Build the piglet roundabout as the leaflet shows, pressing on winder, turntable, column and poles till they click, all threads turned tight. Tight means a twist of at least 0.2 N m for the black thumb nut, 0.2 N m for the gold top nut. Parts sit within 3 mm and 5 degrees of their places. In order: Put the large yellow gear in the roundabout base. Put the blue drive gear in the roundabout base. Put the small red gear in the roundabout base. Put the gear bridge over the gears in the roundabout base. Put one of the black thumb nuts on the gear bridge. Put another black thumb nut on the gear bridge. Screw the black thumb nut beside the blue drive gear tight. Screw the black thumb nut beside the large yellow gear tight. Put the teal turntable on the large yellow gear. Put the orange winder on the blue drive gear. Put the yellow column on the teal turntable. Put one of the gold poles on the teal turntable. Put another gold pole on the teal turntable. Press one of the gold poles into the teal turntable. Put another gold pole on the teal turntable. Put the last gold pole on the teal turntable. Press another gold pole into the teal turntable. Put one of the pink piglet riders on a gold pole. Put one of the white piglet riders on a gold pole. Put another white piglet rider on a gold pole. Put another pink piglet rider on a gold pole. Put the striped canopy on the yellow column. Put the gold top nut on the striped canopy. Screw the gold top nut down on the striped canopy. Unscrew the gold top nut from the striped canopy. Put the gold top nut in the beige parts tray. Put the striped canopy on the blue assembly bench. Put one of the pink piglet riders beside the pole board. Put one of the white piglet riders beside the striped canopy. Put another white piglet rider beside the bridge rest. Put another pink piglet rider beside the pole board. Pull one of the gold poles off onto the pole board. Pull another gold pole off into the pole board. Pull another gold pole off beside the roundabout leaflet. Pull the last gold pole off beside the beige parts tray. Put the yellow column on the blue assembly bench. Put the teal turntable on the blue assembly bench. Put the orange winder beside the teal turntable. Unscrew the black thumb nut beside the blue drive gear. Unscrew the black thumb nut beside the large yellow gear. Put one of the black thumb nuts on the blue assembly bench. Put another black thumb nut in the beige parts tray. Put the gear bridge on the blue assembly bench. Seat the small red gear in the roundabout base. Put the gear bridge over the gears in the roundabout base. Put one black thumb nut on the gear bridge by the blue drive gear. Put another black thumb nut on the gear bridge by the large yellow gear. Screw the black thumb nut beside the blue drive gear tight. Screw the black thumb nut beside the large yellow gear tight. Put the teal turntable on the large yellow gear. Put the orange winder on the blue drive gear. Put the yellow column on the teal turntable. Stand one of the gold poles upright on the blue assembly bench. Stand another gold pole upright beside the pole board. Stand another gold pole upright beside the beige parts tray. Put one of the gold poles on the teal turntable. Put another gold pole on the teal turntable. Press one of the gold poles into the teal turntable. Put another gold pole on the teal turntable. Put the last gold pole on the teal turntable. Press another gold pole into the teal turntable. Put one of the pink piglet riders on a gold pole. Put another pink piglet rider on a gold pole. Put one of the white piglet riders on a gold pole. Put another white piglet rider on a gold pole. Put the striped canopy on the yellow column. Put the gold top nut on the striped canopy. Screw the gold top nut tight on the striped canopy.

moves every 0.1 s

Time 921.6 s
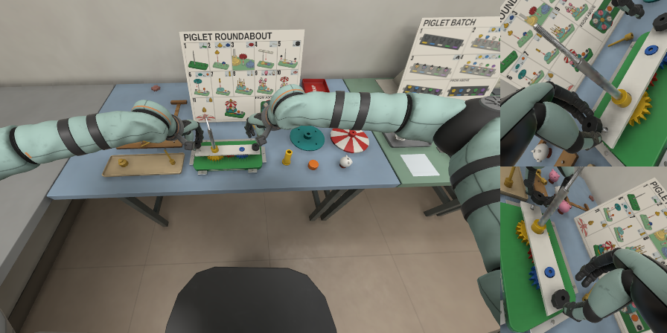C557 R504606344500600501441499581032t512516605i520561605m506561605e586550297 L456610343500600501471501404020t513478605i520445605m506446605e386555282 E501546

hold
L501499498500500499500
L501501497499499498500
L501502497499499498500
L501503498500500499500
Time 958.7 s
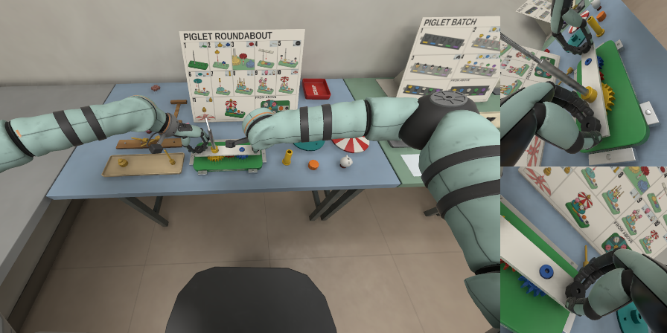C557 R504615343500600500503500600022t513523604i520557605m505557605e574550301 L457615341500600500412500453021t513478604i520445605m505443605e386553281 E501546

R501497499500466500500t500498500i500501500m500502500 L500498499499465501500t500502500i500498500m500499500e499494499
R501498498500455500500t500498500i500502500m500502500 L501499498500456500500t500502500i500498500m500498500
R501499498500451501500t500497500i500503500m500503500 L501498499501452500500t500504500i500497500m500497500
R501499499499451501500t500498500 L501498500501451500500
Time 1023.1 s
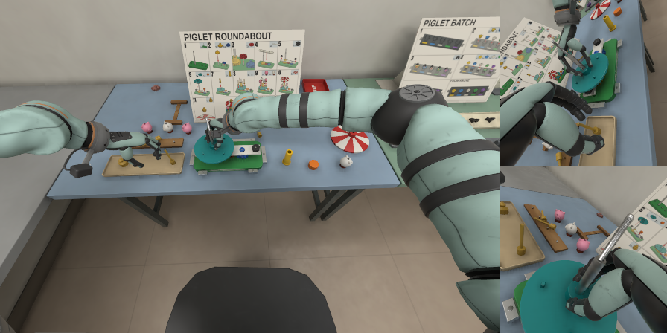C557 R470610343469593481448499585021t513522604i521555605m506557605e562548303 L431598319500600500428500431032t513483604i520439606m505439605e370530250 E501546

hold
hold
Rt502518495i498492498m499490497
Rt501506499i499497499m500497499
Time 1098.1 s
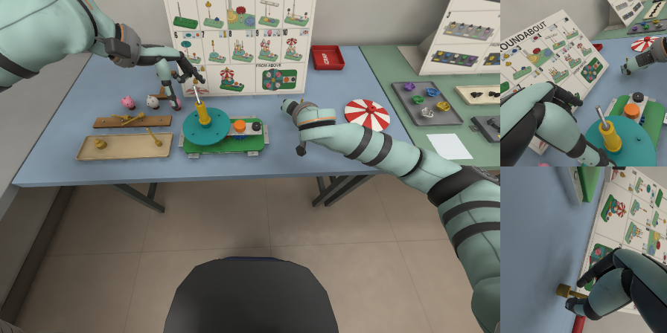C562 R536602352549564559426494567012t513522604i513556606m506538559e598579277 L465569334534592480450500414059t512511603i513414605m505463563e383540275 E501546

Rm500499503
hold
Rm500500501
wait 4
R500498499
R497493494
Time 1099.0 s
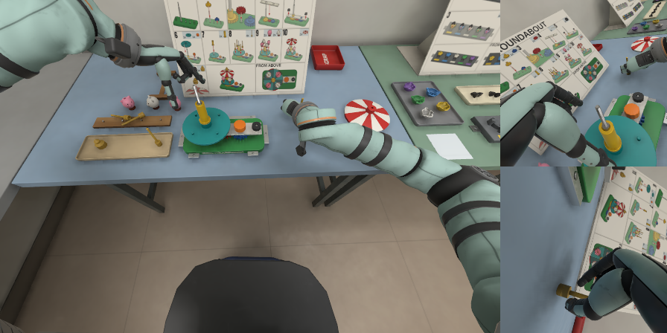C562 R536602352549564559426494567012t513522604i513557606m506537562e598579277 L465569334534592480450500414059t512511603i513414605m505463563e383540275 E501546

R492486488
R489482485
R488482484
R492488489
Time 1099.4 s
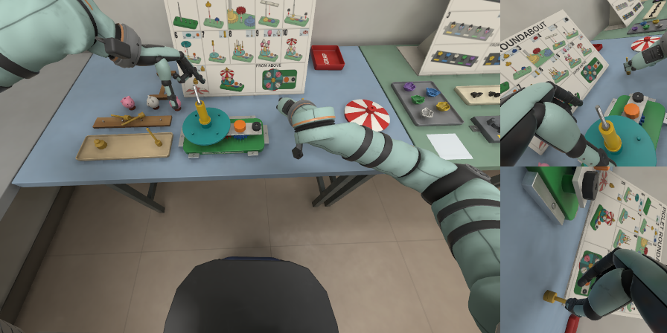C562 R531595346548564559426494567012t513522604i513557606m506537562e596579279 L465569334534592480449500414059t512511603i513414605m505463563e383540275 E501546

R497494495
hold
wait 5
Rt500496501i500506501m499500505
Rt500486502i500517501m499504520
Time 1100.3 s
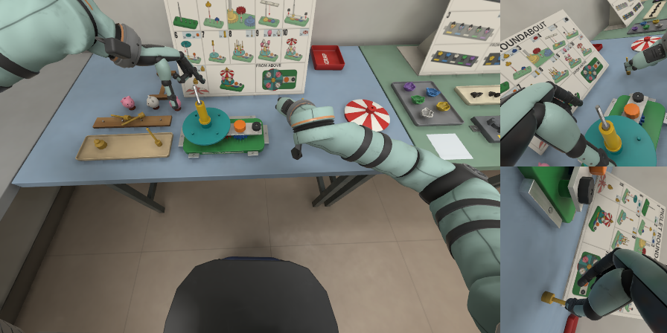C562 R531595346549564559426494567013t513521604i513558606m505536563e595580279 L465569334534592480450500414059t512511603i513414605m505463563e383540275 E501546

Rt500475501i505526500m498522537
Rt500472498i505524498m498548537
Ri505517497m498546523
Ri504508498m502532506
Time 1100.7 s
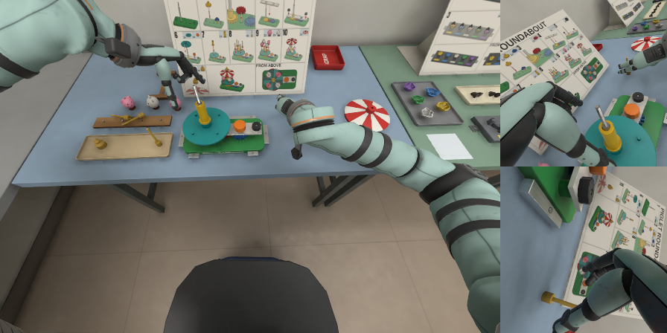C562 R531595346549564559426494567074t513494605i517585605m503575605e595580279 L465569334534592480450500414059t512511603i513414605m505463563e383540275 E501546

Rm503515500
hold
hold
hold
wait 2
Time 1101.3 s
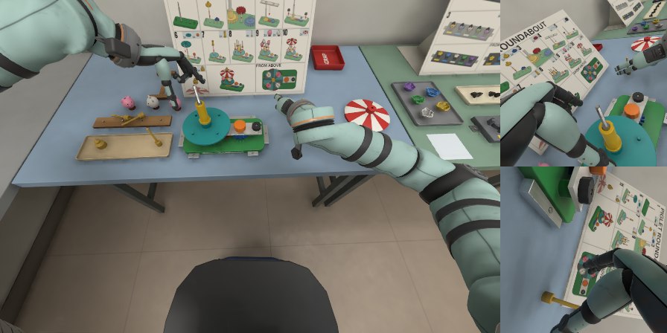C562 R531595346549564559426494567081t513490603i520589604m506590605e595580279 L465569334534592480450500414059t512511603i513414605m505463563e383540275 E501546

hold
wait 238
L483505503500498498500t500493501i499503500
L465511508499497497500t500487501i499509500
L457514509499496497500t500485501i499511500
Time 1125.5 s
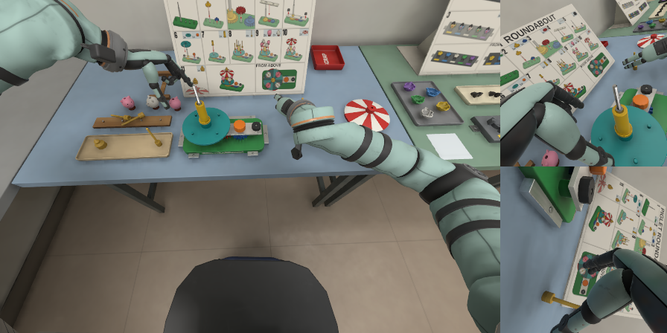C562 R531595346549564559426494567081t513490603i520589604m506590605e595580279 L455573337538590480452500412047t513502604i512421606m505463563e380542271 E501546

L455515509499496497500t500487500i500508499
L454515510499496497500t500488500i500508499
L455515510499495497500t500486500i500511500
L456515510498495497500t500487500i500512500
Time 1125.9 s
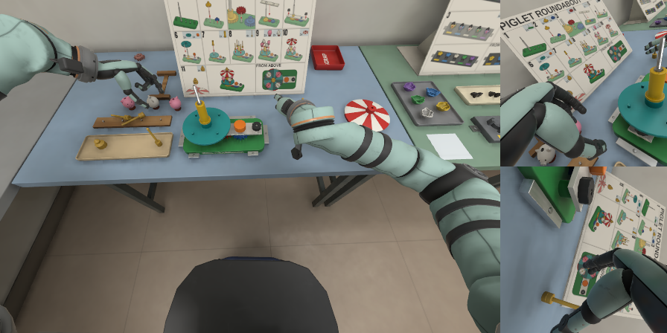C562 R531595346549564559426494567081t513490603i520589604m506590605e595580279 L435580342544588481459501409025t513486605i512433605m505463563e375545263 E501546

L455515510498496497500t500490500i500512500
L455515510499496497500t500492500i500511500
L455515510499495498500t500498500i500505500
L456515510499496498500t500497500i500505500
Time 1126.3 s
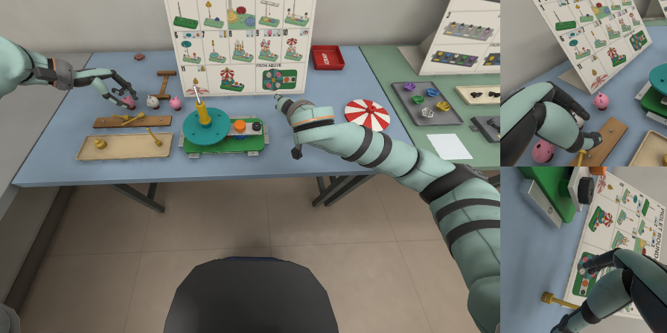C562 R531595346549564559426494567081t513490603i520589604m506590605e595580279 L415587347549585482465501406012t513478605i512444605m505463563e374549261 E501546

L456515510499496497500
L456515510499495497500t501491497i502511497m500500498
L458515509499496498500t500499500i500502500m500500499
L469516506499497499500t500492498i501508498m500500499e514518517
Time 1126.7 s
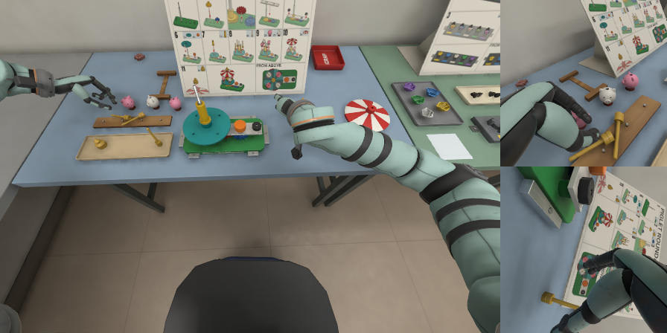C562 R531595346549564559426494567081t513490603i520589604m506590605e595580279 L396595352555582484470501405004t513474604i513450605m505463561e377555265 E501546

L482515504499498499500t499502501i499495501m500500501e514518515
R501499499 L492509501e510511510
hold
hold
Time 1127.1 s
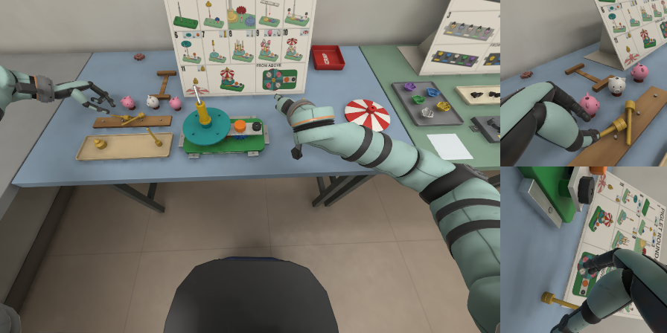C562 R531595346549564559426494567081t513490603i520589604m506590605e595580279 L392598353556581484471501404007t512475604i513447605m505463562e380560268 E501546

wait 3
L502498499
hold
L502498499
hold
hold
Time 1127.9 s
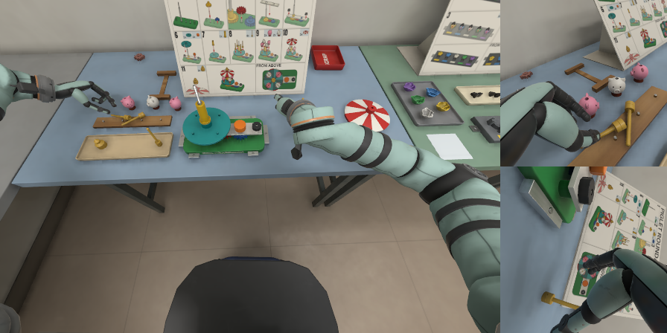C562 R531595346549564559426494567081t513490603i520589604m506590605e595580279 L392598353555582484471500404007t512475604i513446605m505463562e380560268 E501546

L501500498496500499500
L501502498492500497500i500501500e514504517
L502503499490500496500
L502505498489500495500
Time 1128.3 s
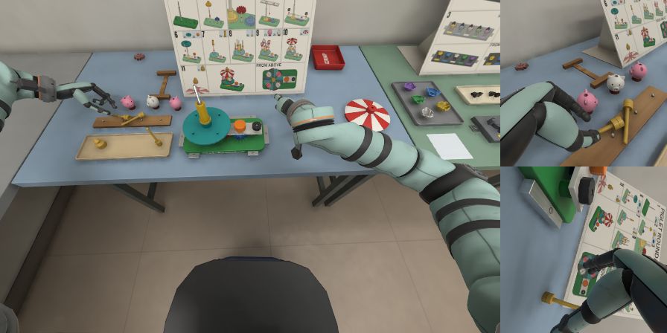C562 R531595346549564559426494567081t513490603i520589604m506590605e595580279 L392600353559577476471492405007t512475604i513447605m505463562e384561273 E501546

L503504497491500496500
L504503497495500499500
L504502497498500500500
L504503496
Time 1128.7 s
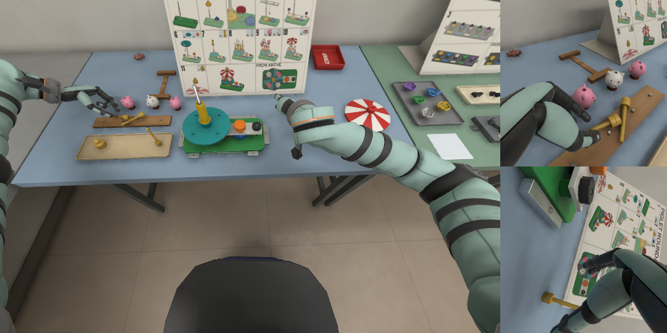C562 R531595346549564559426494567081t513490603i520589604m506590605e595580279 L393602352562572469471484406007t512475604i513447605m505463562e389560278 E501546

L504503496
L504503497
L503503497
L504502497
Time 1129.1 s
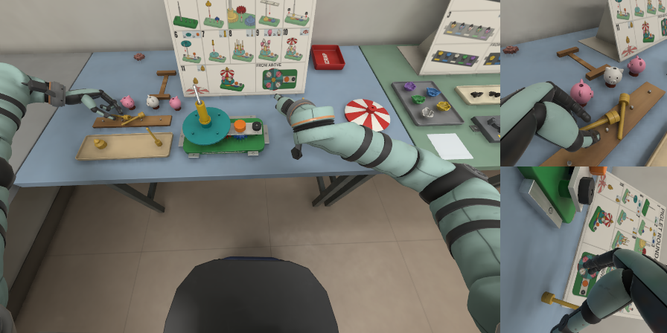C562 R531595346549564559426494567081t513490603i520589604m506590605e595580279 L394605351562572469471484406007t512475604i513447605m505463562e389562277 E501546

L503500497
hold
hold
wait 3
L502498497
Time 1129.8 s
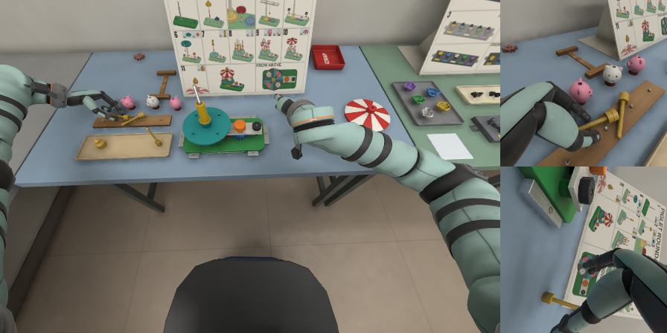C562 R531595346549564559426494567081t513490603i520589604m506590605e595580279 L394605351562572469471484406007t512475604i513447605m505463562e388562277 E501546

hold
hold
hold
Lt500495500i500504500
hold
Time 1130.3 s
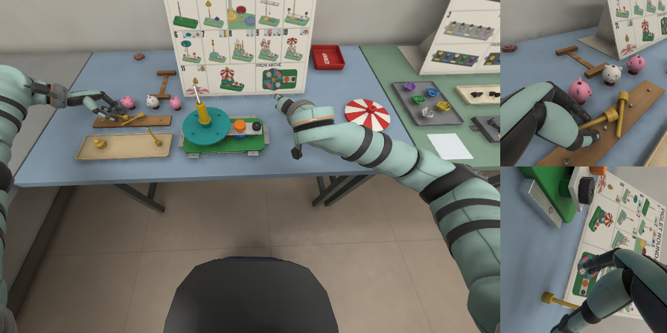C562 R531595346549564559426494567081t513490603i520589604m506590605e595580279 L395605351562572469471484406004t512473604i513449605m505463562e388563276 E501546

Li500504500
Lt500495500i500504500
Lt500496500i500505500
L502498499t500496500i501505500
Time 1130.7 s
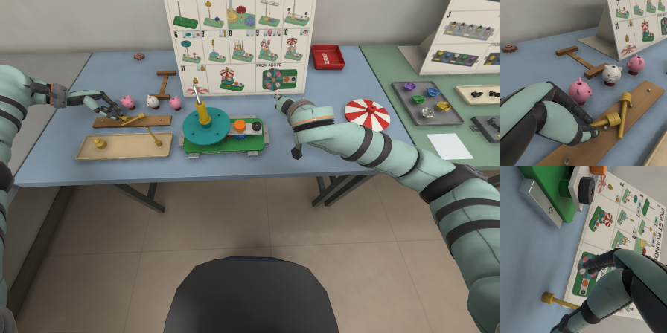C562 R531595346549564559426494567081t513490603i520589604m506590605e595580279 L394605351562572469471484406000t513469605i513453606m505463562e388563276 E501546

hold
Lt501496498i501504498
Lt501491497i501507497m500500497
Li501507497
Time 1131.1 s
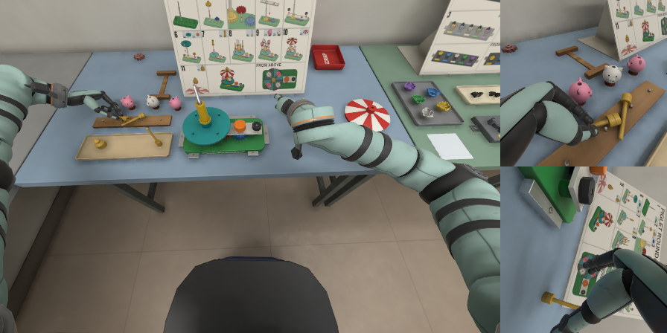C562 R531595346549564559426494567081t513490603i520589604m506590605e595580279 L395605351562572469471484406000t513468604i514454605m505463561e388562276 E501546

Lt500496499i500504499
Lm500500497
hold
Li501505498m500500497
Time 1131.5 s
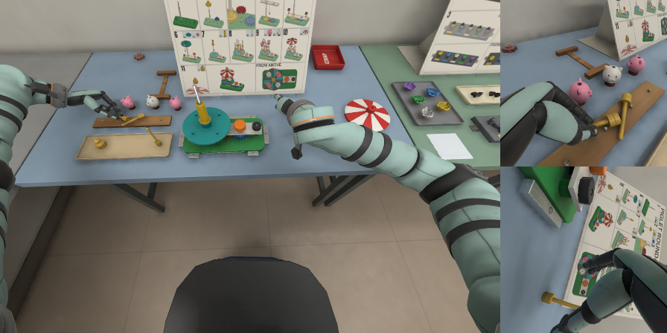C562 R531595346549564559426494567081t513490603i520589604m506590605e595580279 L395605351562572469471484406000t513468604i514454606m505463558e388562277 E501546

L502498499
hold
hold
hold
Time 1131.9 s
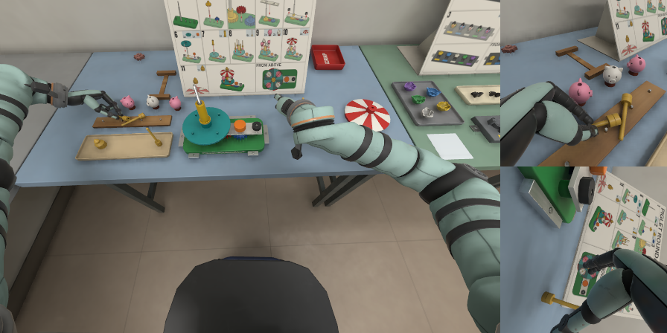C562 R531595346549564559426494567081t513490603i520589604m506590605e595580279 L395605351562572469471484406000t513468605i514454605m505463556e388562277 E501546

hold
hold
L501496497
L501492497
L502489496
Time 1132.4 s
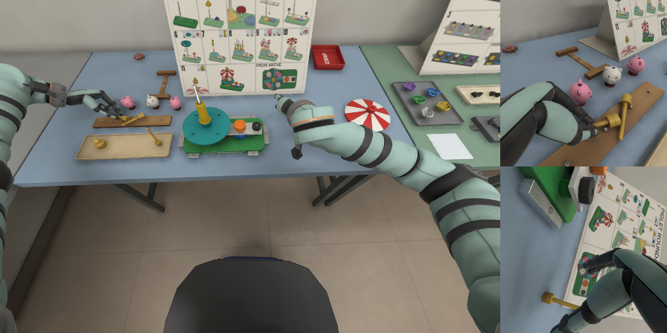C562 R531595346549564559426494567081t513490603i520589604m506590605e595580279 L395604351562572469471484406000t513468605i514454605m505463556e388562276 E501546

L502488496e499500498
L501490497e502501501
Le503500503
L502498498
